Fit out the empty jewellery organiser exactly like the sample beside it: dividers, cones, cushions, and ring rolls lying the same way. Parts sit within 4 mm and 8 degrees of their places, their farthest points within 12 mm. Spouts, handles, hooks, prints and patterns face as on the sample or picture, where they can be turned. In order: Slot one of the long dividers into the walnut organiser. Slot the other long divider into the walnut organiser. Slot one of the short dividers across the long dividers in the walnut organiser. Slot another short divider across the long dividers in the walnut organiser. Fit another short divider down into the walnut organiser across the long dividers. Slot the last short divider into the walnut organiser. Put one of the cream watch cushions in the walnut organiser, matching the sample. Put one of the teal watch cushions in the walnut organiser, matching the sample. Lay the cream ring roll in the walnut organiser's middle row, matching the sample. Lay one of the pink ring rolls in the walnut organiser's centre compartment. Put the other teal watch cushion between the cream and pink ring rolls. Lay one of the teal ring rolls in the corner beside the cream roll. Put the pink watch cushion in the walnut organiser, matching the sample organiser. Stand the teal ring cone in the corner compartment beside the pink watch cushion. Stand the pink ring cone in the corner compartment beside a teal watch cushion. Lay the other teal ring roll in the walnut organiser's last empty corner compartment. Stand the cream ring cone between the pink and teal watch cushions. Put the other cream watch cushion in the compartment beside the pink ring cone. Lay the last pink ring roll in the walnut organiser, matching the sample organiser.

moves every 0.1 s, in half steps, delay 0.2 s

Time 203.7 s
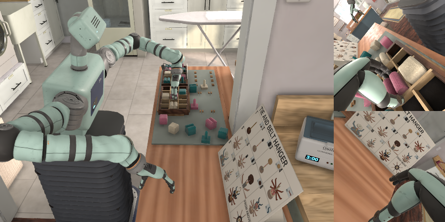C535 R485675395500600500600500492080t513490603i518589604m503590605e393609378 L504698574500600500505500600048t512491604i518430605m504431605e447641634

L497496499i500501500
hold
L497496499
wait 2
L498484501
L500468500i500499500
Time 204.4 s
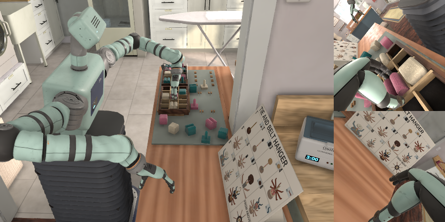C535 R485675395500600500600500492080t513490603i518589604m503590605e393609378 L504697573500600500505500600048t512491604i518431605m504430605e447641634

L504446492500494500500
L510434481500486500500
L530450453498478501500e533492484
L550476427498470501500
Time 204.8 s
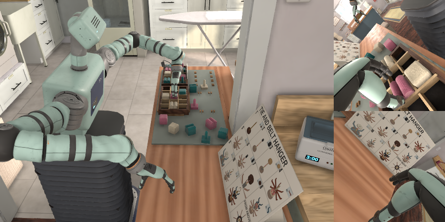C535 R485675395500600500600500492080t513490603i518589604m503590605e393609378 L504691573500600501503499600048t512491604i518430605m504430605e447638634

L561494415500468500500
L562502412499468498500
L562504412499466498500
L560506413499466498500
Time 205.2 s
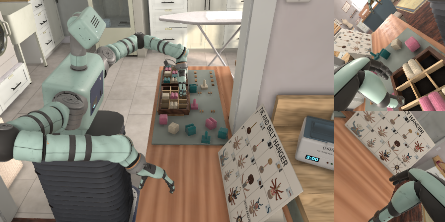C535 R485675395500600500600500492080t513490603i518589604m503590605e393609378 L514685558499600500483499599048t512491604i518430605m504430605e457640628

L560506413499466498500
L560506413499468498500
L561508410499468498500
L560508413499466498500
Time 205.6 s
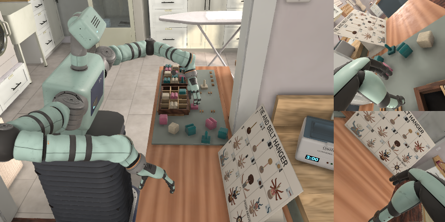C535 R485675395500600500600500492080t513490603i518589604m503590605e393609378 L528686539499600501458499591048t512491604i518430605m504430605e472644615

L560508413499466496500
L560508413499466496500
L561506415499468498500
L558506418499468498500
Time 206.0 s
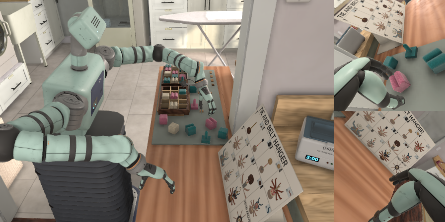C535 R485675395500600500600500492080t513490603i518589604m503590605e393609378 L542688519499600500437499578048t512491604i518430605m504430605e484646597

L549510428501466497500
L539512444501466497500
L524514466499468498500
L510516486499470496500
